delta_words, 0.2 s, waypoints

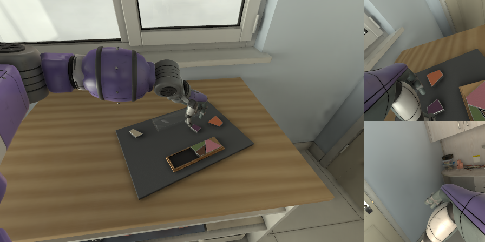R 472 16 -123, 67 60 43, 54 0 -84, 96, tips 15 -12 123, 21 106 124, 4 106 125, -13 107 122. L 48 397 447, 1 100 2, -68 2 -73, 27, tips 15 -18 124, 15 -76 125, 6 -43 74, -10 -40 66. Base. Head 35 42. Camera 452, 0 67 74, 100 0 0

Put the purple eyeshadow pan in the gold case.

R right 0 L down 14 close 5t500496500i500503500m500500500r500500500 B500500500
